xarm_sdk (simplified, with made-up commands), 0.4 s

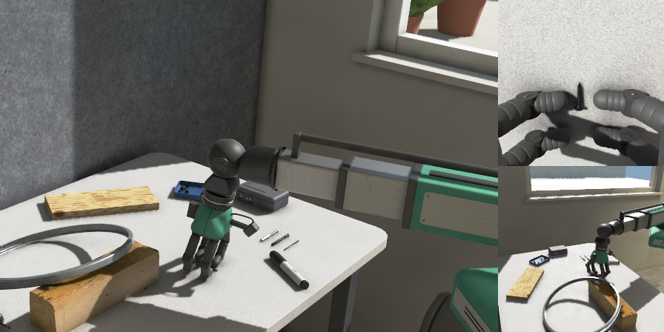R 384 630 750, 7 12 -99, -88 47 0, 20, tips 18 -18 130, 18 18 130, -18 18 131, -18 -17 131. Camera -1051 852 1571, 91 -19 -38, -17 -98 8
arm.set_servo_cartesian([384.2, 630.1, 750.3, -179.9, 8.0, -118.1])
arm.set_gripper_position(134)
arm.move_thumb(18.4, -18.0, 130.5)
arm.move_index(18.4, 17.9, 130.4)
arm.move_middle(-18.4, 18.1, 130.7)
arm.move_ring(-18.4, -17.5, 130.8)

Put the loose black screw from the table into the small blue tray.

arm.set_servo_cartesian([384.3, 630.1, 750.4, -179.9, 8.1, -118.1])
arm.set_gripper_position(52)
arm.move_thumb(18.4, -12.0, 130.4)
arm.move_index(18.4, 10.7, 130.3)
arm.move_middle(-18.4, 11.0, 130.7)
arm.move_ring(-18.4, -10.4, 130.9)
